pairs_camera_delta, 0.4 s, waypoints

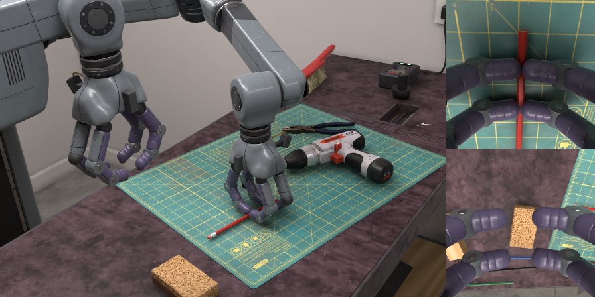R -162 39 883, 8 87 50, 62 -43 66, 21, tips 22 -20 156, 22 20 156, -22 20 156, -22 -20 156. L 74 134 1120, 6 88 47, 64 32 -70, 0, tips 22 10 155, 22 -10 156, -22 -10 156, -22 10 156. Camera 654, -6 -88 -47

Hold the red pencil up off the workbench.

R: position x=+25 y=-29 z=+49 rotation rx=+12.5 ry=+3.9 rz=-8.9 grip=+1 thumb thumb_x=+0 thumb_y=+0 thumb_z=-1 index index_x=+0 index_y=+0 index_z=+0 middle middle_x=+0 middle_y=+0 middle_z=+0 ring ring_x=+0 ring_y=+0 ring_z=+0 | L: position x=-9 y=-47 z=-6 rotation rx=+0.6 ry=-0.2 rz=+0.3 grip=-1 thumb thumb_x=+0 thumb_y=-4 thumb_z=-2 index index_x=+0 index_y=+8 index_z=-5 middle middle_x=+0 middle_y=+9 middle_z=-5 ring ring_x=+0 ring_y=-9 ring_z=-5
